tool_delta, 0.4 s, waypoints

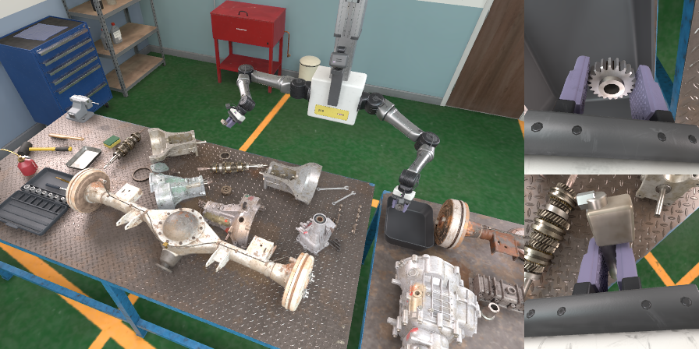R -195 1223 1664, -68 67 -30, -57 -22 79, 13. L 727 1338 1116, -4 97 -25, -77 13 63, 45. Base. Camera 1473, 1 70 71, 100 -1 0

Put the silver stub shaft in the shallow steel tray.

R488543501499500500487 L468458571486477500491 B500499500
